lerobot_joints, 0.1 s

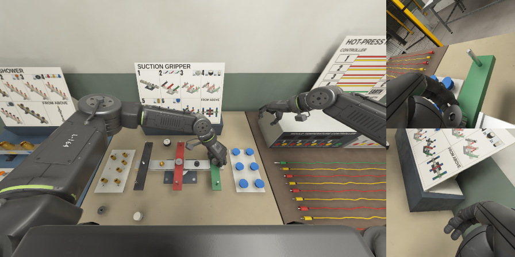R joints 73 76 -78 103 96 -50 -18, 508 -328 222, 0 0 -100, 77 64 0, 40, tips 13 13 105, 20 65 106, 5 65 105, -9 34 55, -18 33 50. L joints 82 12 -107 95 110 -47 -56, 358 -95 118, 2 1 -100, 58 81 2, 23, tips 14 -23 104, 20 -59 105, 5 -58 105, -8 -35 48, -18 -35 43. Torso joints 806. Base. Head 0 52. Camera 128 -1 649, 61 0 -79, 0 -100 0
{"right_j1.pos": 72.7, "right_j2.pos": 76.4, "right_j3.pos": -78.1, "right_j4.pos": 102.9, "right_j5.pos": 95.9, "right_j6.pos": -50.4, "right_j7.pos": -18.0, "right_grip.pos": 49, "right_thumb_x.pos": 12.6, "right_thumb_y.pos": 12.8, "right_thumb_z.pos": 104.5, "right_index_x.pos": 20.1, "right_index_y.pos": 65.5, "right_index_z.pos": 105.5, "right_middle_x.pos": 5.5, "right_middle_y.pos": 65.0, "right_middle_z.pos": 104.9, "right_ring_x.pos": -8.5, "right_ring_y.pos": 34.2, "right_ring_z.pos": 55.4, "right_little_x.pos": -17.7, "right_little_y.pos": 33.3, "right_little_z.pos": 49.9, "left_j1.pos": 81.6, "left_j2.pos": 12.1, "left_j3.pos": -107.4, "left_j4.pos": 95.1, "left_j5.pos": 109.9, "left_j6.pos": -46.7, "left_j7.pos": -56.0, "left_grip.pos": 28, "left_thumb_x.pos": 14.0, "left_thumb_y.pos": -23.0, "left_thumb_z.pos": 104.3, "left_index_x.pos": 20.3, "left_index_y.pos": -58.6, "left_index_z.pos": 105.4, "left_middle_x.pos": 4.8, "left_middle_y.pos": -58.3, "left_middle_z.pos": 105.2, "left_ring_x.pos": -8.5, "left_ring_y.pos": -34.9, "left_ring_z.pos": 47.8, "left_little_x.pos": -18.0, "left_little_y.pos": -34.8, "left_little_z.pos": 43.2, "t1.pos": 806.4, "forward.pos": 0.0, "left.pos": 0.0, "turn_left.pos": 0.0, "pan.pos": -0.1, "tilt.pos": 52.1}

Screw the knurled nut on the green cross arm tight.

{"right_j1.pos": 72.7, "right_j2.pos": 76.5, "right_j3.pos": -78.1, "right_j4.pos": 103.0, "right_j5.pos": 96.0, "right_j6.pos": -50.3, "right_j7.pos": -18.0, "right_grip.pos": 49, "right_thumb_x.pos": 12.6, "right_thumb_y.pos": 12.8, "right_thumb_z.pos": 104.5, "right_index_x.pos": 20.1, "right_index_y.pos": 65.6, "right_index_z.pos": 105.5, "right_middle_x.pos": 5.4, "right_middle_y.pos": 65.1, "right_middle_z.pos": 104.9, "right_ring_x.pos": -8.6, "right_ring_y.pos": 34.4, "right_ring_z.pos": 55.5, "right_little_x.pos": -17.4, "right_little_y.pos": 33.3, "right_little_z.pos": 50.1, "left_j1.pos": 79.3, "left_j2.pos": 7.2, "left_j3.pos": -104.3, "left_j4.pos": 86.2, "left_j5.pos": 117.5, "left_j6.pos": -61.4, "left_j7.pos": -78.9, "left_grip.pos": 11, "left_thumb_x.pos": 13.6, "left_thumb_y.pos": -26.5, "left_thumb_z.pos": 103.3, "left_index_x.pos": 19.8, "left_index_y.pos": -56.0, "left_index_z.pos": 104.9, "left_middle_x.pos": 4.8, "left_middle_y.pos": -56.2, "left_middle_z.pos": 104.6, "left_ring_x.pos": -8.8, "left_ring_y.pos": -34.6, "left_ring_z.pos": 48.2, "left_little_x.pos": -17.7, "left_little_y.pos": -34.9, "left_little_z.pos": 43.0, "t1.pos": 806.3, "forward.pos": 0.3, "left.pos": 0.0, "turn_left.pos": 0.0, "pan.pos": 0.0, "tilt.pos": 52.0}
